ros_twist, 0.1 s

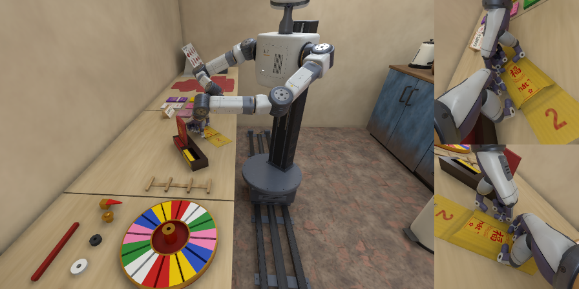R 539 -123 3, 11 20 -97, 99 -12 9, 17, tips 18 25 103, 17 71 107, 6 43 70, -10 41 62, -21 40 56. L 595 -61 7, 2 6 -100, 21 98 6, 12, tips 17 -27 106, 18 -64 107, 6 -44 75, -10 -40 66, -22 -39 59. Base. Camera 1094 689 525, -53 -65 -54, -76 65 -4

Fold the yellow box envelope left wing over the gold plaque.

right_twist: {linear: {x: 0.000, y: 0.000, z: 0.000}, angular: {x: -0.01, y: 0.06, z: -0.02}}
right_gripper: {position: 0.020}
right_thumb: {thumb_x: 0.000, thumb_y: 0.000, thumb_z: 0.000}
right_index: {index_x: 0.000, index_y: 0.000, index_z: 0.000}
right_middle: {middle_x: 0.000, middle_y: 0.000, middle_z: 0.000}
right_ring: {ring_x: 0.000, ring_y: 0.000, ring_z: 0.000}
right_little: {little_x: 0.000, little_y: 0.000, little_z: 0.000}
left_twist: {linear: {x: 0.001, y: 0.001, z: 0.003}, angular: {x: 0.00, y: 0.00, z: 0.00}}
left_gripper: {position: 0.013}
left_thumb: {thumb_x: 0.000, thumb_y: 0.000, thumb_z: 0.000}
left_index: {index_x: 0.000, index_y: -0.002, index_z: 0.011}
left_middle: {middle_x: 0.000, middle_y: 0.000, middle_z: 0.000}
left_ring: {ring_x: 0.000, ring_y: 0.000, ring_z: 0.000}
left_little: {little_x: 0.000, little_y: 0.000, little_z: 0.000}
cmd_vel: {linear: {x: 0.000, y: 0.000}, angular: {z: 0.00}}
